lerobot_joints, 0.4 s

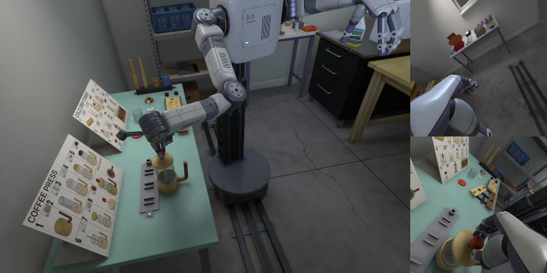R joints 56 4 74 80 -88 -115 109, 339 -559 190, 0 0 -100, -96 28 0, 19, tips 15 30 124, 23 65 125, 5 63 124, -10 43 56, -22 41 51. L joints 105 12 -74 80 66 -97 63, 609 -11 545, 0 0 -100, -100 0 0, 96, tips 15 12 123, 21 -106 124, 4 -106 125, -13 -107 122, -28 -104 102. Torso joints 778. Base. Camera 1015 -647 776, -72 29 -63, 43 90 -8
{"right_j1.pos": 55.7, "right_j2.pos": 4.4, "right_j3.pos": 74.0, "right_j4.pos": 79.6, "right_j5.pos": -87.8, "right_j6.pos": -115.4, "right_j7.pos": 109.3, "right_grip.pos": 20, "right_thumb_x.pos": 15.2, "right_thumb_y.pos": 30.2, "right_thumb_z.pos": 123.9, "right_index_x.pos": 22.9, "right_index_y.pos": 65.0, "right_index_z.pos": 124.5, "right_middle_x.pos": 5.2, "right_middle_y.pos": 63.2, "right_middle_z.pos": 124.4, "right_ring_x.pos": -9.8, "right_ring_y.pos": 42.9, "right_ring_z.pos": 56.1, "right_little_x.pos": -21.7, "right_little_y.pos": 41.4, "right_little_z.pos": 51.2, "left_j1.pos": 104.6, "left_j2.pos": 12.2, "left_j3.pos": -73.6, "left_j4.pos": 79.7, "left_j5.pos": 66.3, "left_j6.pos": -96.6, "left_j7.pos": 63.0, "left_grip.pos": 100, "left_thumb_x.pos": 15.1, "left_thumb_y.pos": 12.0, "left_thumb_z.pos": 123.1, "left_index_x.pos": 21.1, "left_index_y.pos": -105.7, "left_index_z.pos": 124.2, "left_middle_x.pos": 4.0, "left_middle_y.pos": -106.2, "left_middle_z.pos": 125.3, "left_ring_x.pos": -12.5, "left_ring_y.pos": -106.9, "left_ring_z.pos": 121.5, "left_little_x.pos": -28.1, "left_little_y.pos": -104.4, "left_little_z.pos": 102.2, "t1.pos": 778.5, "forward.pos": 0.0, "left.pos": 0.0, "turn_left.pos": 0.0}

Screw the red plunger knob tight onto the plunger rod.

{"right_j1.pos": 58.5, "right_j2.pos": 3.3, "right_j3.pos": 75.7, "right_j4.pos": 81.5, "right_j5.pos": -92.0, "right_j6.pos": -113.1, "right_j7.pos": 106.3, "right_grip.pos": 25, "right_thumb_x.pos": 15.2, "right_thumb_y.pos": 26.9, "right_thumb_z.pos": 124.0, "right_index_x.pos": 23.4, "right_index_y.pos": 68.4, "right_index_z.pos": 124.6, "right_middle_x.pos": 5.1, "right_middle_y.pos": 66.7, "right_middle_z.pos": 124.6, "right_ring_x.pos": -9.9, "right_ring_y.pos": 43.2, "right_ring_z.pos": 56.0, "right_little_x.pos": -21.4, "right_little_y.pos": 41.3, "right_little_z.pos": 51.2, "left_j1.pos": 104.6, "left_j2.pos": 12.4, "left_j3.pos": -73.5, "left_j4.pos": 79.9, "left_j5.pos": 66.4, "left_j6.pos": -96.6, "left_j7.pos": 63.0, "left_grip.pos": 100, "left_thumb_x.pos": 15.1, "left_thumb_y.pos": 12.0, "left_thumb_z.pos": 123.1, "left_index_x.pos": 21.1, "left_index_y.pos": -105.7, "left_index_z.pos": 124.2, "left_middle_x.pos": 4.0, "left_middle_y.pos": -106.2, "left_middle_z.pos": 125.3, "left_ring_x.pos": -12.5, "left_ring_y.pos": -106.9, "left_ring_z.pos": 121.6, "left_little_x.pos": -28.1, "left_little_y.pos": -104.4, "left_little_z.pos": 102.2, "t1.pos": 778.2, "forward.pos": -0.2, "left.pos": 0.0, "turn_left.pos": 0.0}
